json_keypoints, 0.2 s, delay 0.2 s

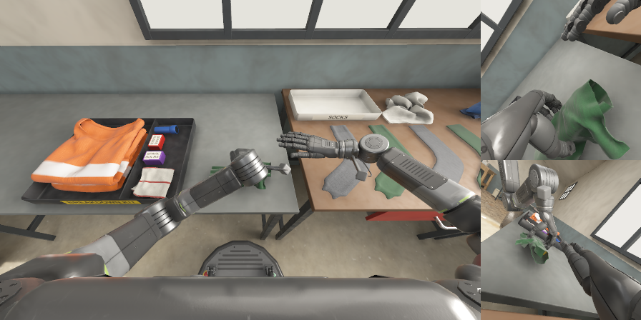R 439 -211 71, 15 49 -86, 26 82 51, 29, tips 56 104 75, 27 143 97, 5 153 102, -18 145 97, -40 123 85. L 407 -12 46, 3 13 -99, -100 0 -3, 62, tips 14 -5 124, 21 -80 126, 4 -82 125, -12 -72 121, -27 -76 109. Base. Head 0 52. Camera 90 -2 562, 58 0 -82, 0 -100 0
{"right": {"points": [421.0, -269.7, 174.3, 432.9, -231.3, 58.6, 445.8, -190.9, 83.8], "thumb": [55.8, 103.8, 74.6], "index": [26.6, 143.3, 96.7], "middle": [4.6, 153.0, 102.3], "ring": [-18.0, 145.2, 97.2], "little": [-39.7, 122.6, 85.3]}, "left": {"points": [403.4, -27.8, 164.5, 366.6, -11.7, 44.3, 448.2, -11.7, 47.0], "thumb": [14.3, -4.6, 124.2], "index": [21.2, -80.2, 125.7], "middle": [4.2, -82.4, 125.2], "ring": [-12.2, -71.6, 121.5], "little": [-27.2, -75.5, 109.3]}, "base": [0.0, 0.0, 0.000], "head": [0.002, 0.908]}

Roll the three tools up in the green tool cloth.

{"right": {"points": [412.9, -256.2, 182.1, 419.6, -228.2, 62.9, 430.5, -184.3, 84.4], "thumb": [54.8, 103.8, 74.5], "index": [26.5, 143.4, 96.6], "middle": [4.5, 153.1, 102.1], "ring": [-18.1, 145.3, 97.0], "little": [-39.4, 121.9, 85.5]}, "left": {"points": [403.1, -23.9, 165.7, 373.9, -11.3, 45.3, 440.4, -11.3, 47.6], "thumb": [15.8, -28.7, 123.1], "index": [20.4, -64.4, 123.6], "middle": [3.8, -74.9, 123.9], "ring": [-12.2, -72.4, 121.5], "little": [-27.1, -75.4, 109.3]}}
